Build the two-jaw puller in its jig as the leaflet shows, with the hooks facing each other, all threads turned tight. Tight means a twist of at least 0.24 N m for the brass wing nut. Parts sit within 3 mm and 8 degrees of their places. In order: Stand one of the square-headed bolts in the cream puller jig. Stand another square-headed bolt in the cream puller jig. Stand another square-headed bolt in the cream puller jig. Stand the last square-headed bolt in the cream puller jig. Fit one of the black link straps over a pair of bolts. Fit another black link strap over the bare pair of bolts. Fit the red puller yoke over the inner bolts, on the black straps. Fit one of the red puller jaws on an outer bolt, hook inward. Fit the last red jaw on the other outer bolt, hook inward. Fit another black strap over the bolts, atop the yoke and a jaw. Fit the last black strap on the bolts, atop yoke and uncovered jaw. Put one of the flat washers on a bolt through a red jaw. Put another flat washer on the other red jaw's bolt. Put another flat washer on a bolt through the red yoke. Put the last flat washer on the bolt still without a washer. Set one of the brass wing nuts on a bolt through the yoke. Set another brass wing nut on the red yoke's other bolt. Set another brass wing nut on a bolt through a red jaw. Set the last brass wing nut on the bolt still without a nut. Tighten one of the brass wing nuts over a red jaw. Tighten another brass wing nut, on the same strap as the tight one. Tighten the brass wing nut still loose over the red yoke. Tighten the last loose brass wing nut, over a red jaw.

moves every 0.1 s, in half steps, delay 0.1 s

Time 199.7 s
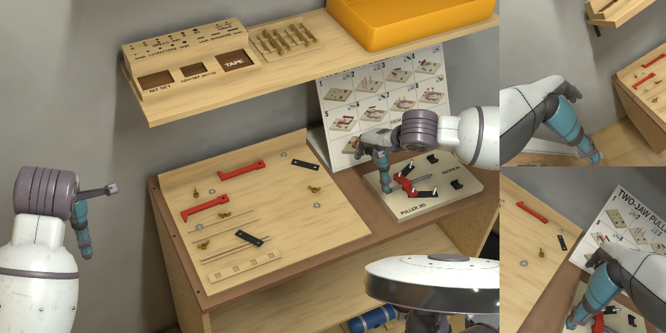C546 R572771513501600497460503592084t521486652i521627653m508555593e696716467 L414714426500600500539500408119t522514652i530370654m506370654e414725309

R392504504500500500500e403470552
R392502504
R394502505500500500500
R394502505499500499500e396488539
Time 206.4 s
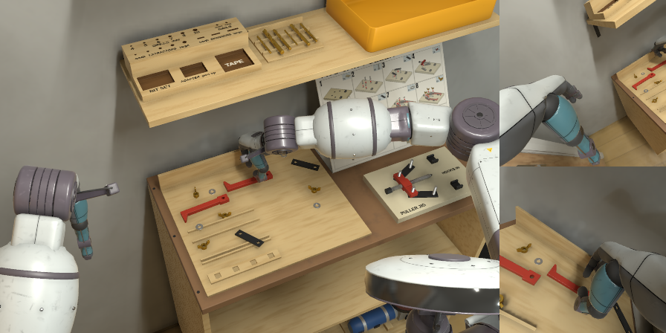C546 R501780523500600500458500591011t524535633i526579635m508555593e627714487 L414714426500600500539500408119t522514652i530370654m506370654e414725309

Rt500499500i500499500m500499500
Rt500503500i500498500m500500499
Rt500500501i499503501m500500502
hold
R494512497500502500500
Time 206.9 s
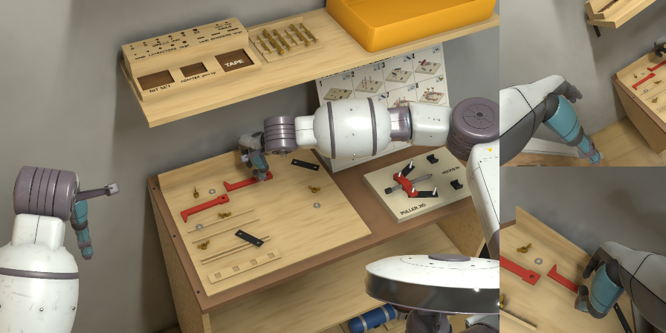C546 R501780523500600500458500591010t524537633i526579635m508554593e627714487 L414714426500600500539500408119t522514652i530370654m506370654e414725309

R486530494500504500500
R485544493500504500500
R489542494501504499500
R497534497e490510501
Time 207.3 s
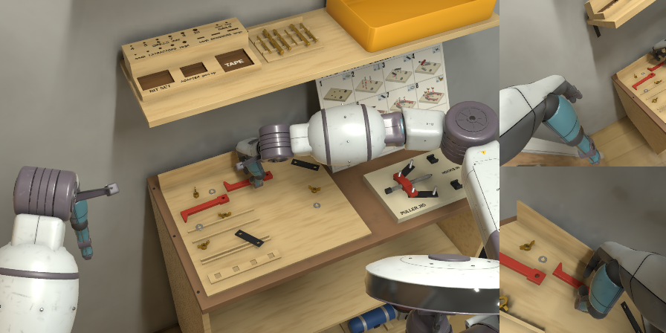C546 R498787522500600500461500592010t524537633i526579635m508554593e623718488 L414714426500600500539500408119t522514652i530370654m506370654e414725309

R500524500e497504500
R500514500
hold
hold
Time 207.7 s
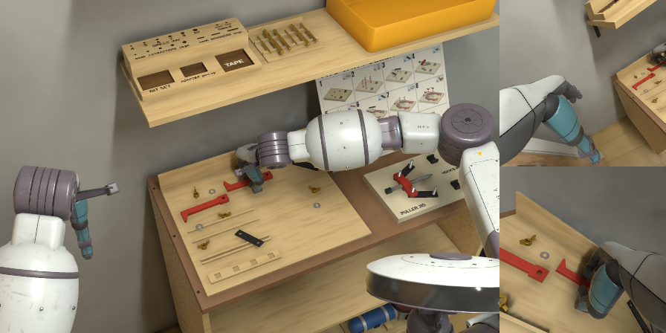C546 R498790522500600500461500592010t524537633i526579635m508554593e623718488 L414714426500600500539500408119t522514652i530370654m506370654e414724308

hold
Rt500501500i500501501
Rt500504500i500497501
Rt500505500i500496501
hold
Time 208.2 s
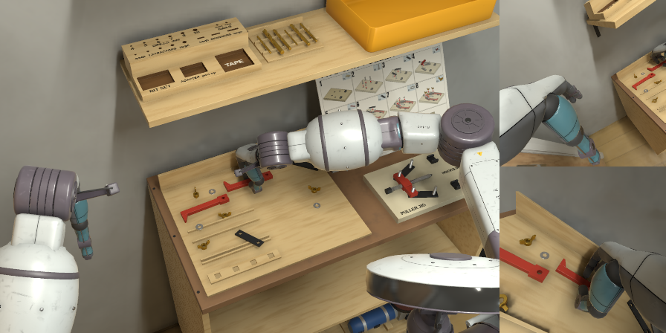C546 R498790522500600500461500592006t524539633i526577635m508554593e623718488 L414714426500600500539500408119t522514652i530370654m506370654e414724308

Rt500498500i501495500
Ri501495500
hold
Rt500502499i500499500
